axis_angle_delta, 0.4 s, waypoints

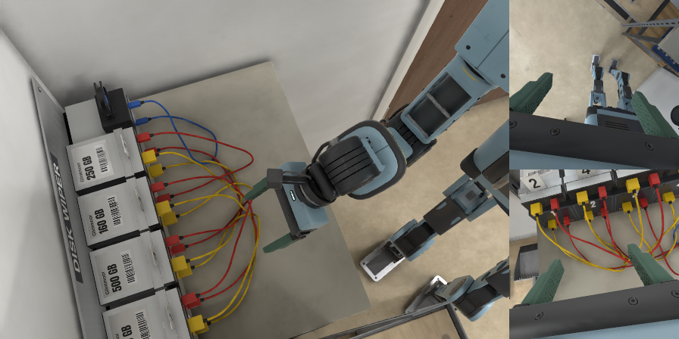R 443 -329 188, 60 -25 -76, -38 -93 1, 90. L 293 199 385, 0 0 -100, 0 -100 0, 110. Camera 599 -167 1030, -23 -27 -93, -75 66 0

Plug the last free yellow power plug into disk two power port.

done
